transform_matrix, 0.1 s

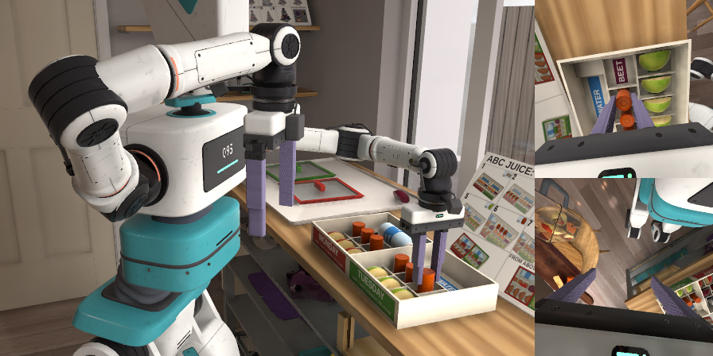R 316 -197 1098, 0 0 -100, 0 100 0, 128. L 547 170 847, 0 0 -100, -79 -62 0, 34. Base. Camera 578 -937 1394, -33 90 -29, 94 34 0
right matrix: -1.000 0.000 0.000 0.316 0.000 1.000 0.000 -0.197 0.000 0.000 -1.000 1.098; gripper: 0.128
left matrix: 0.616 -0.788 -0.001 0.547 -0.788 -0.616 -0.004 0.170 0.002 0.003 -1.000 0.847; gripper: 0.034
base: 0.000 0.000 0.000

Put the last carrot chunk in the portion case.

left matrix: 0.616 -0.788 0.001 0.547 -0.788 -0.616 -0.004 0.170 0.004 0.002 -1.000 0.839; gripper: 0.031
